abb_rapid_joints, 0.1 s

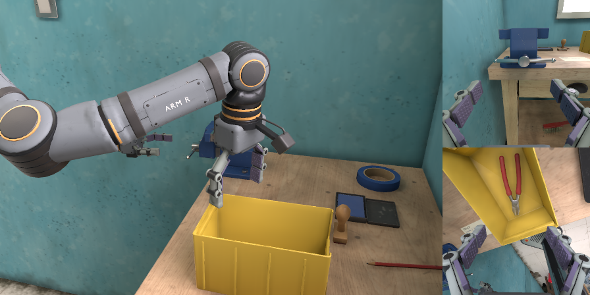R joints 25 61 78 62 -109 63, 467 -542 183, 2 10 -100, -95 -29 -5, 96. L joints -2 -3 77 106 -45 66, 562 41 36, 73 -68 3, -68 -73 0, 106. Torso joints 768. Camera 129 -1083 541, 45 80 -40, 87 -49 0
T_ROB_R: MoveAbsJ [25.5,60.8,77.7,62.4,-108.5,63.3], vmax, fine, tool0;
T_ROB_R: g_MoveTo 95.9;
T_ROB_L: MoveAbsJ [-2.1,-2.9,76.8,106.1,-45.1,66.1], vmax, fine, tool0;
T_ROB_L: g_MoveTo 106.0;
Set_torso [767.6];

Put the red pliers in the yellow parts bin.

T_ROB_R: MoveAbsJ [18.8,67.8,84.3,73.0,-106.2,69.2], vmax, fine, tool0;
T_ROB_R: g_MoveTo 106.0;
T_ROB_L: MoveAbsJ [-2.0,-2.9,76.7,106.0,-45.0,66.2], vmax, fine, tool0;
